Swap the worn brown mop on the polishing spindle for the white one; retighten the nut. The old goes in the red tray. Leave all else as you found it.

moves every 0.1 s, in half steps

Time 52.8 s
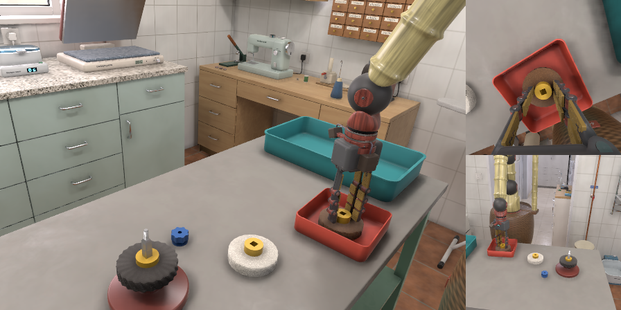C525 R568612414501600500593499537050e609452382

hold
hold
hold
hold
hold
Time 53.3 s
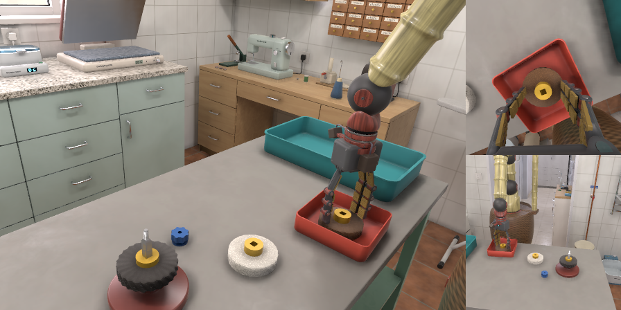C525 R568612414501600500593499537080e609452382

R503486500
R503466500
R493450495500502503500
R479446488
R459452476500504500500
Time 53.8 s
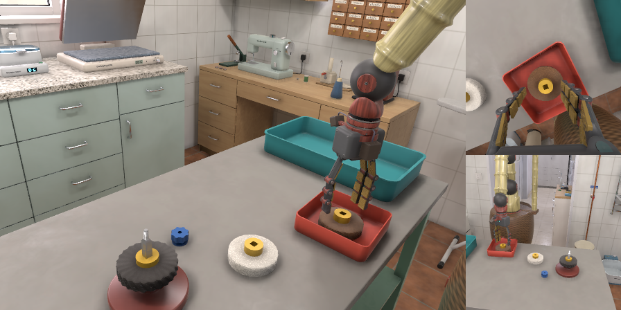C525 R566603412500600500593500536080e614448377

R432464464
R411478456498504499500
R404492452
R405498450499504502500
R408502450499504502500
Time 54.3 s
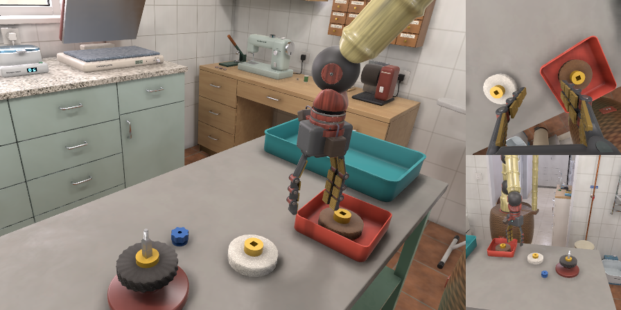C525 R543599401501600500595499532080e604449372

R408506450499504502500
R405512450
R410518454499504502500
R423524460
R445528471499502504500
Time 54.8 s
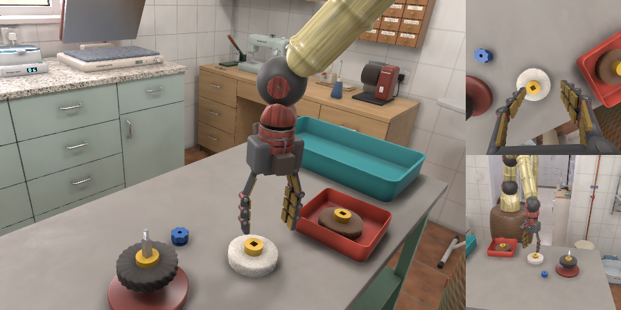C525 R519603389502600500596498529080e587458369

R470530484499502504500
R492524494
R500510500499502502500
hold
hold
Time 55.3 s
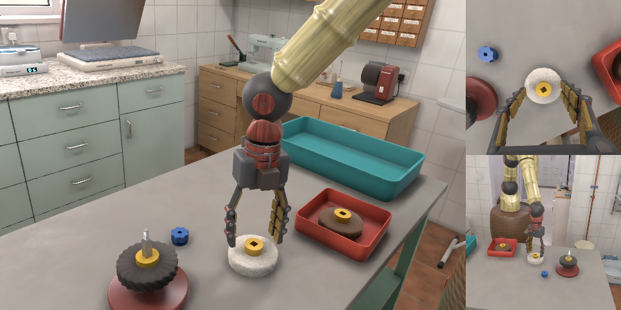C525 R514608387500600500596500527080e583461369

hold
hold
R504506498500500500460
R505514496500500500460
R505516496500500500460
R504512498
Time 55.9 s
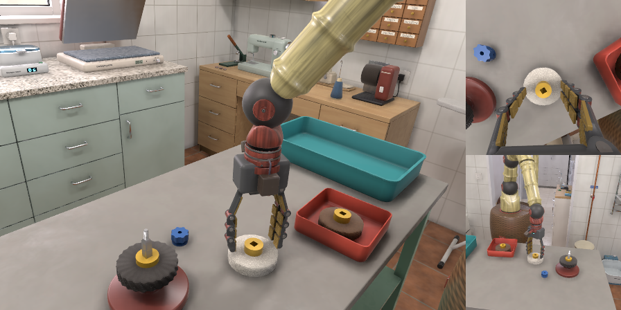C525 R514611386501600500596500527077e581463369

R504504498500500500460
R504498498502500501460
R503496500502500501460
R503496500500500500460
R503496500500500500460
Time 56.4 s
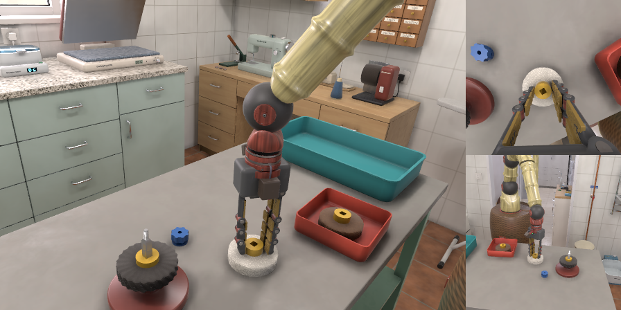C525 R515612386500600500596499527036e581463369

R503496500500500500464
hold
hold
R503478500
R501456498
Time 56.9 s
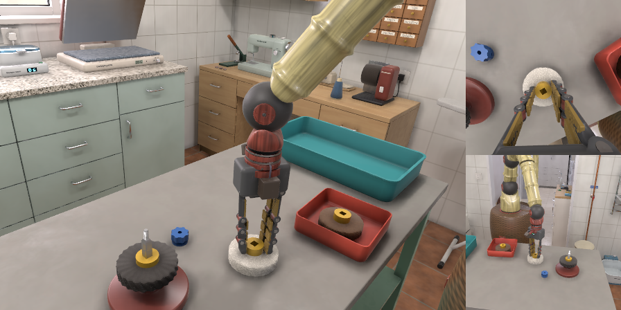C525 R515611386501600500596499527035e581463369

R493430495
R484416491
R467408484
R453412477
R439420469
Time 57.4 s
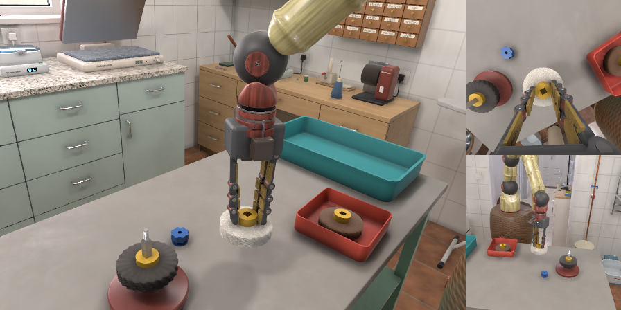C525 R508591383500600501596499527035e587455365

R429430465
R424442461
R420450461
R417456458
R417460458
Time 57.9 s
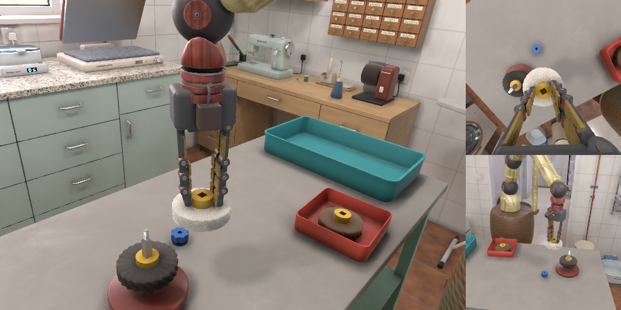C525 R486576373501600501596499527035e578459360

R420466458
R424474461
R441488468
R461502479
R481514489
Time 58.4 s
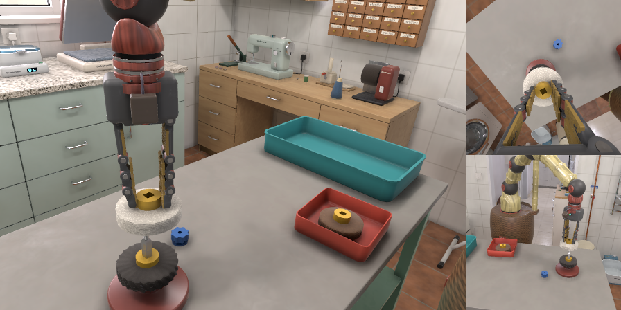C525 R467572364501600501596499527035e567468357

R495516497
R504512498499498502500
hold
hold
hold
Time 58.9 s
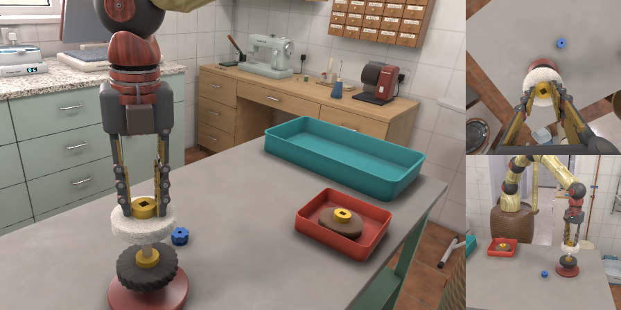C525 R466575363500600500596500528035e565469357

R504502501500502500500
R504508501
R504514501
R503516500
R503520500
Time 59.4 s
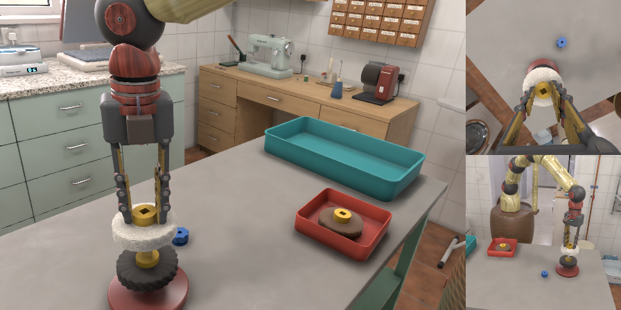C525 R466579363501600500596499527035e565471357

R503524500
R504526501
R504526501
R503524500
R503524500
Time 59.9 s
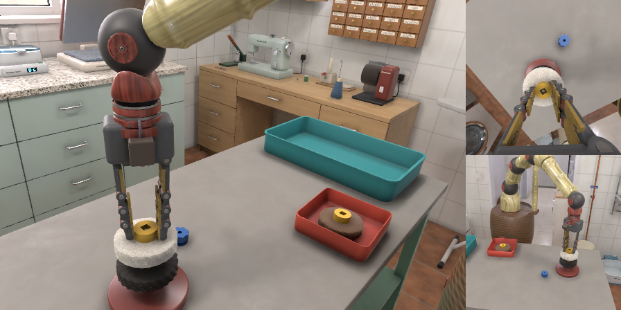C525 R466587363501600500596499527035e563474357

R503522500
R503520500
R503512500
hold
hold
R504500501500500500540
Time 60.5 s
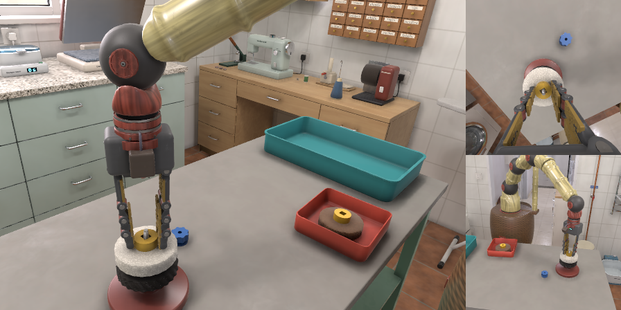C525 R466591363501600500596499527035e561476357

R504500501500500500540
R504500501500500500540
R504500501500500500540
R504500501500500500540
R503498500500500500540
R504496498500500500536
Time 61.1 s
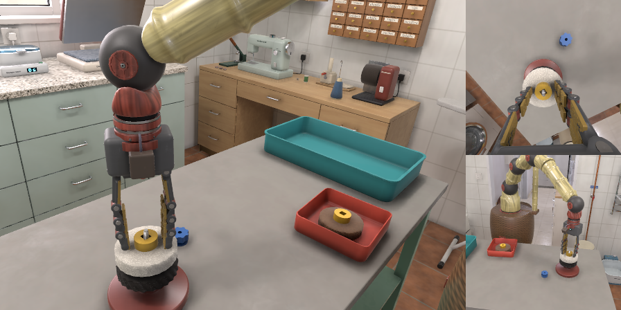C525 R466591364501600500596499527056e561476357

hold
hold
hold
hold
hold
R503486500502498501500
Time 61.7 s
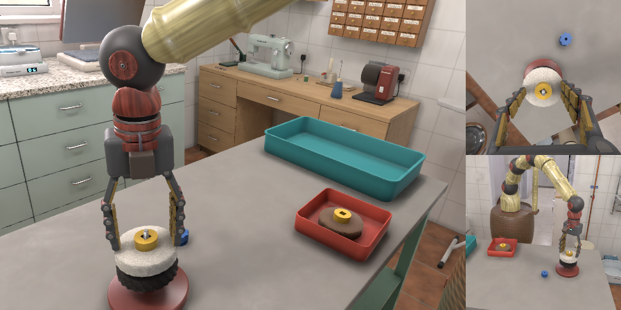C525 R466591363501600500596499527080e561476357

R503466500500492503500
R505446503499488502500
R508436513500484500500
R512444531500482500500
R517462556500480500500
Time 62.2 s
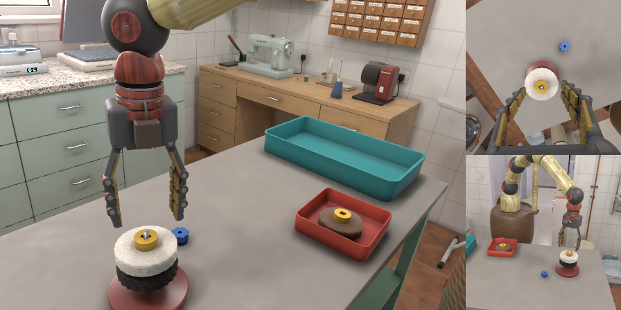C525 R467580366500600500592500539080e565470358

R524486581500480500500
R529508594498480499500
R529528594500480500500
R528548586502482501500
R525568569502482501500
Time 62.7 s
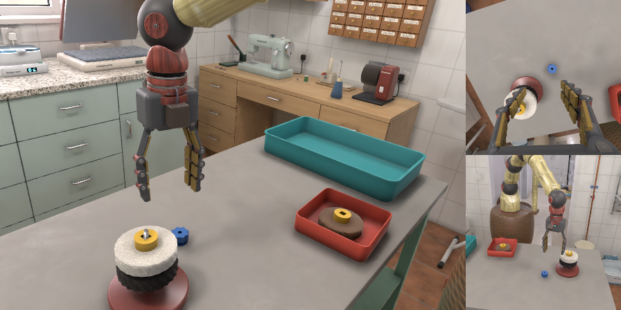C525 R474584390500600500583500555080e567470369

R519586550500480500500
R511592532500480500500
R508590520502482501500
R507574510502482501500
R506552502502480501500
